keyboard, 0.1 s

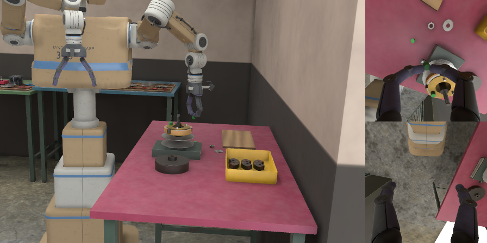R -406 233 1556, 0 100 0, 100 0 9, 126, tips 0 -74 146, 0 74 147. L 58 376 1655, 0 100 0, 42 0 -91, 8, tips 0 14 131, 0 -11 131. Base. Camera 513, 1 23 97, 100 -3 0

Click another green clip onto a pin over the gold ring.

L> a9 r9 s21 x8 thumb 0 -1 0 index 0 1 -1
